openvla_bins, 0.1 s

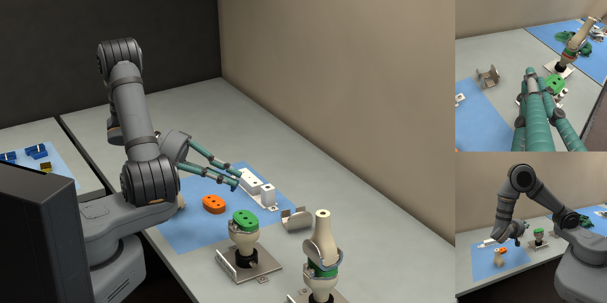R 15 66 1795, 91 40 -15, 3 -42 -91, 15. Base. Camera 1081, -5 -88 -47

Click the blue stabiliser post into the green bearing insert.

130 132 121 137 136 120 17 128 128 128
